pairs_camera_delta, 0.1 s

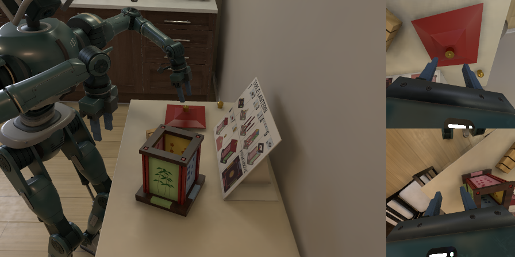R -247 7 975, -5 81 59, 36 -53 76, 44. L -33 -142 1564, 20 86 47, 42 -51 76, 59. Base. Camera 895, 5 -82 -57

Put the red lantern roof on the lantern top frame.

R: position x=+0 y=+0 z=+0 | L: position x=+1 y=+9 z=+4 | base forward=+0 left=+0 turn_left=+0.0
